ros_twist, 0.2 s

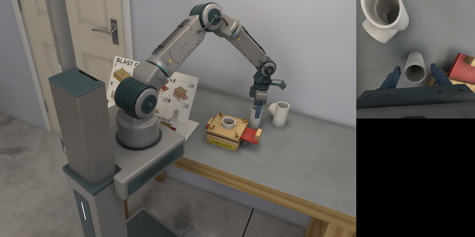R 620 -170 88, 0 0 -100, -83 -56 0, 72. Base. Camera -551 -699 944, 61 52 -59, 66 -75 2

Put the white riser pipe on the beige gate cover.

twist: {linear: {x: 0.002, y: 0.002, z: -0.025}, angular: {x: 0.00, y: 0.00, z: 0.00}}
gripper: {position: 0.072}
cmd_vel: {linear: {x: 0.000, y: 0.000}, angular: {z: 0.00}}
